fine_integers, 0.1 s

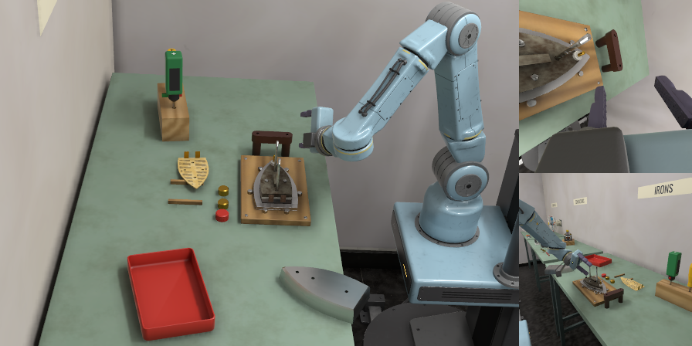R 459 37 125, 45 -72 -53, -2 -60 80, 62. Base. Camera 661 1702 1165, -5 -83 -56, -100 2 6
45908,3700,12485,21653,2357,5279,6179,0,0,0

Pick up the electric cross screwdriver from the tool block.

49973,-301,13619,23386,1955,6123,6180,1,3,-2
